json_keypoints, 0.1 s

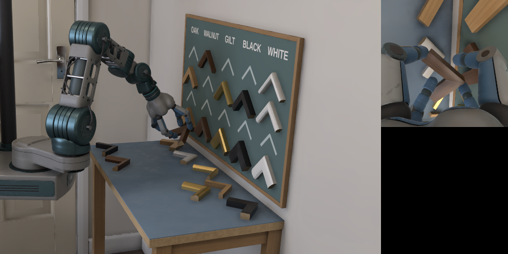R 525 232 111, 57 18 -80, 75 -51 42, 84, tips 0 -51 157, 33 0 154, 0 53 158, -33 0 154. Base. Camera 406 -1628 641, 9 96 -27, 100 -7 5
{"arm": {"points": [456.6, 209.8, 207.6, 485.8, 257.9, 89.4, 564.4, 205.1, 133.5], "thumb": [0.0, -50.6, 157.3], "index": [33.2, 0.0, 154.2], "middle": [0.0, 52.8, 157.6], "ring": [-32.9, 0.0, 154.2]}, "base": [0.0, 0.0, 0.000]}

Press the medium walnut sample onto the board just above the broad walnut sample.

{"arm": {"points": [450.4, 207.3, 207.7, 503.1, 257.5, 102.3, 563.7, 210.2, 148.0], "thumb": [0.0, -37.7, 155.3], "index": [32.9, 0.0, 154.1], "middle": [0.0, 33.3, 153.6], "ring": [-32.6, 0.0, 154.0]}}
